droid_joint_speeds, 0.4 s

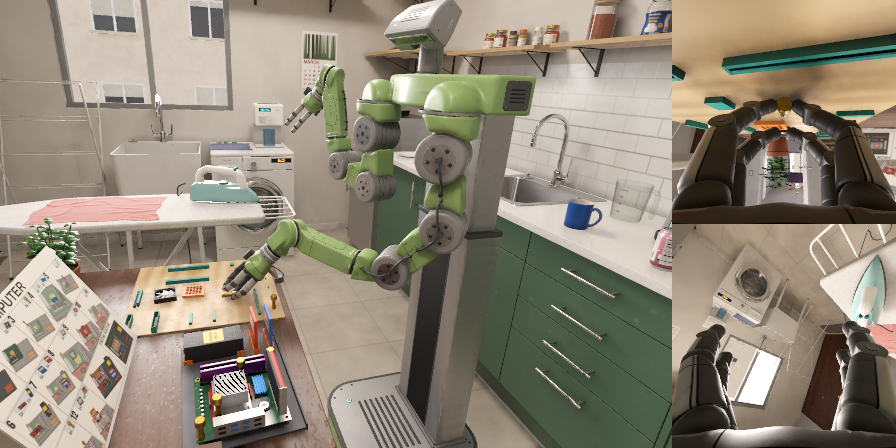R joints 72 -5 95 77 114 155 -5, 222 -632 1230, 24 -75 -62, 74 56 -39, 126, tips 18 -74 147, 18 74 147, -18 74 147, -18 -74 147. L joints -42 -7 36 74 -2 -75 -36, 549 -103 784, 69 -14 -71, 20 98 0, 14, tips 18 15 146, 18 -15 146, -18 -11 144, -18 11 144. Torso joints 642. Base. Camera 583 984 1381, -29 -90 -34, -96 29 4

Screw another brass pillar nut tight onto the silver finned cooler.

[0.00, 0.00, 0.00, 0.00, 0.00, 0.00, 0.00, 0.00, 0.000, 0.000, 0.000, 0.000, 0.000, 0.000, 0.000, 0.000, 0.000, 0.000, 0.000, 0.000, 0.00, -0.02, 0.04, 0.03, 0.03, -0.07, 0.00, 1.00, 0.000, -0.007, -0.001, 0.000, 0.005, -0.002, 0.000, 0.007, -0.001, 0.000, -0.007, -0.001, 0.000, 0.000, 0.000, 0.000]
